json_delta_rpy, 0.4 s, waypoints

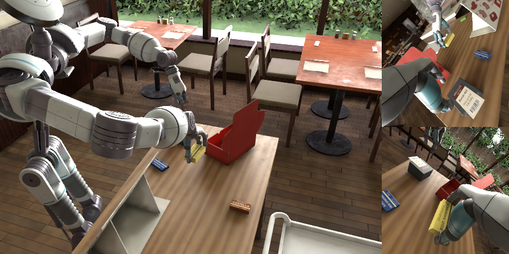R 627 -38 165, 7 -5 -100, 47 88 -1, 101, tips 21 0 153, 30 121 155, 5 121 154. L 553 328 203, 12 7 -99, -49 87 0, 37, tips 21 -18 153, 22 -97 155, 9 -55 93. Base. Camera 611 -1288 1111, 0 84 -54, 100 -1 -1

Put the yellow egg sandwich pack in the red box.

{"right": {"position": {"x": 70.9, "y": 131.6, "z": -14.1}, "rotation": {"roll": 0.3, "pitch": -0.3, "yaw": -10.1}, "grip": 0.72, "thumb": {"thumb_x": 0.0, "thumb_y": 10.3, "thumb_z": 0.4}, "index": {"index_x": 0.0, "index_y": -4.7, "index_z": 1.0}, "middle": {"middle_x": 0.0, "middle_y": -4.4, "middle_z": 0.2}}, "left": {"position": {"x": 0.0, "y": -0.3, "z": 0.4}, "thumb": {"thumb_x": 0.1, "thumb_y": -0.2, "thumb_z": 0.8}, "index": {"index_x": -0.1, "index_y": 0.6, "index_z": -0.4}, "middle": {"middle_x": 0.0, "middle_y": -0.1, "middle_z": 0.0}}, "base": {"forward": -0.1, "left": 0.1, "turn_left": 0.0}}
